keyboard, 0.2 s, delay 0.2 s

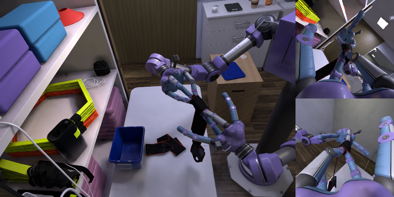R 99 589 580, 53 14 -84, -75 53 -40, 0, tips 0 -11 181, 131 0 169, 0 9 182, -132 0 169. L 131 607 515, -54 -18 83, -4 -97 -23, 0, tips 0 9 183, 115 0 177, 0 -8 183, -116 0 177. Camera 1140, -10 69 71, 99 15 0

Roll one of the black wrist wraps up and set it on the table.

R> d2 l1 z23 thumb 0 -1 0 index 3 0 -2 middle 0 -2 -4 ring -2 0 -2
